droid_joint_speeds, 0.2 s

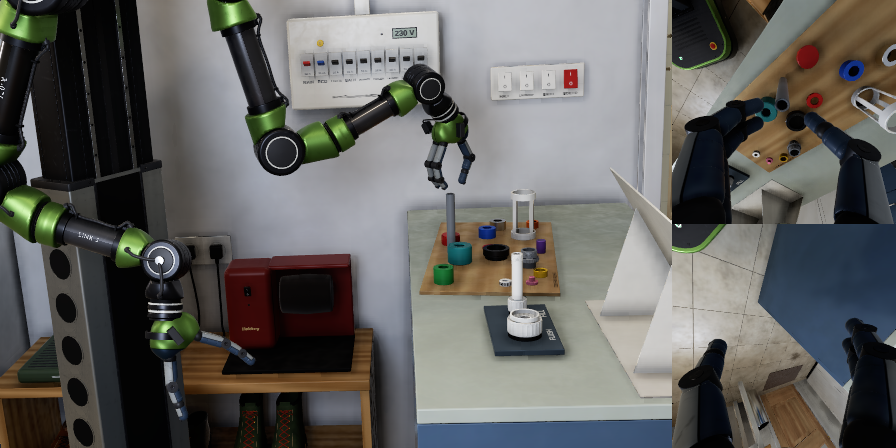R joints -25 -31 103 -17 -75 -21, 295 -145 834, 47 28 -83, 42 76 50, 126, tips 0 -75 146, 12 74 147, -12 74 147. L joints 46 6 109 -14 -78 -159, 390 576 1060, 0 0 -100, 37 93 0, 45, tips 0 31 145, 12 -30 147, -12 -30 147. Torso joints 796. Base. Camera 1333 -1200 1500, -56 79 -26, 82 57 -5

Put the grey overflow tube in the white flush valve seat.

[0.00, 0.00, 0.00, 0.00, 0.00, 0.00, 0.00, 0.000, 0.000, 0.000, 0.000, 0.000, 0.000, 0.000, 0.000, 0.000, 0.01, -0.04, -0.06, 0.00, 0.10, 0.02, 0.71, 0.000, -0.021, 0.001, 0.000, 0.020, 0.000, 0.000, 0.025, 0.000, 0.000, 0.000, 0.000, 0.00]
